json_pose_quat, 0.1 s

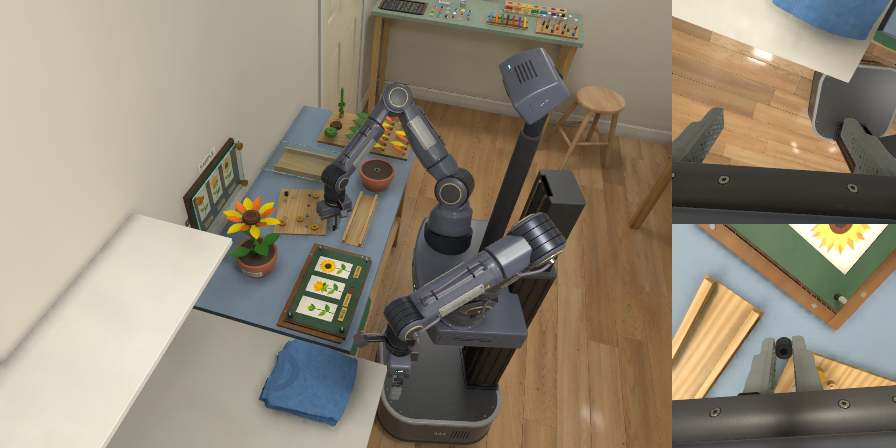R 448 -181 83, 0 0 -100, 89 45 0, 15. L 282 442 254, 0 0 -100, 0 -100 0, 110. Base. Camera 418 1011 1335, 1 -69 -72, -100 -4 2
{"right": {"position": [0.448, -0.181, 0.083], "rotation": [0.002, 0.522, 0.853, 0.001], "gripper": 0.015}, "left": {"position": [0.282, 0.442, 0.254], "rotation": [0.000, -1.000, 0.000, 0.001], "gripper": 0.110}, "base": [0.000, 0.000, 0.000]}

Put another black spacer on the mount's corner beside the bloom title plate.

{"right": {"position": [0.405, -0.145, 0.083], "rotation": [-0.002, 0.522, 0.853, 0.000], "gripper": 0.009}, "left": {"position": [0.282, 0.441, 0.254]}}
